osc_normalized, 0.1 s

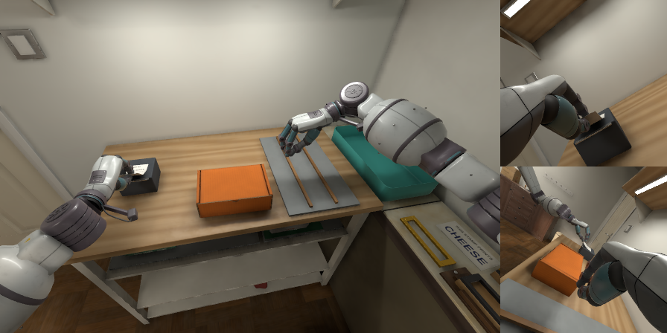R 781 -260 134, 2 38 -92, 4 92 38, 0, tips 21 50 152, 30 64 154, 6 63 154. L 783 267 117, 68 0 -73, -73 1 -68, 0, tips 22 -50 152, 30 -66 154, 5 -67 155. Base. Head -11 42. Camera 225 -16 597, 73 -14 -67, -19 -98 0

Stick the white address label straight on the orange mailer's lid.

[0.000, 0.000, 0.000, 0.000, 0.000, 0.000, 1.00, 0.000, 0.000, 0.000, 0.000, 0.000, 0.000, 0.000, 0.000, 0.000, -0.021, -0.005, 0.086, 0.000, 0.000, 0.000, 1.00, 0.000, 0.000, 0.000, 0.000, 0.000, 0.000, 0.000, 0.000, 0.000, 0.000, 0.000, 0.000, 0.000, 0.000]
